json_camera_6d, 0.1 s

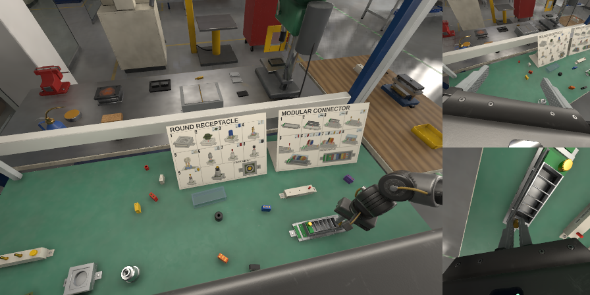R 458 285 744, 0 62 79, -78 -49 39, 12. L -547 155 329, 26 -35 90, 92 36 -12, 110. Base. Head -11 52. Camera 829, 0 -62 -79
{"right": {"position": [0.458, 0.285, 0.744], "rotation": [-0.627, 0.614, -0.479, -0.779, -0.493, 0.388], "gripper": 0.012}, "left": {"position": [-0.547, 0.155, 0.329], "rotation": [0.286, -0.863, -0.417, 0.923, 0.365, -0.122], "gripper": 0.110}, "base": [0.000, 0.000, 0.000], "head": [-0.191, 0.907]}

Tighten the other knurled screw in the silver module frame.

{"right": {"position": [0.458, 0.285, 0.744], "rotation": [-0.660, 0.593, -0.462, -0.751, -0.519, 0.408], "gripper": 0.000}, "left": {"position": [-0.547, 0.155, 0.329], "rotation": [0.286, -0.863, -0.417, 0.923, 0.365, -0.122], "gripper": 0.110}, "base": [0.000, 0.000, 0.000], "head": [-0.191, 0.907]}
